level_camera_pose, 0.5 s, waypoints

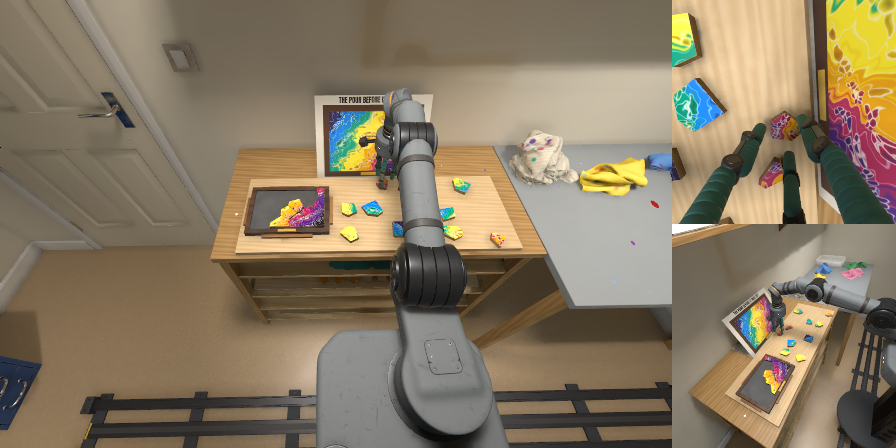R 176 747 739, 1 100 5, -60 -4 80, 49. Base. Camera 813, 0 82 58, 100 0 0
R544687435501600505440496580049 B500500500

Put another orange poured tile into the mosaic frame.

R544692435501600505439496579057
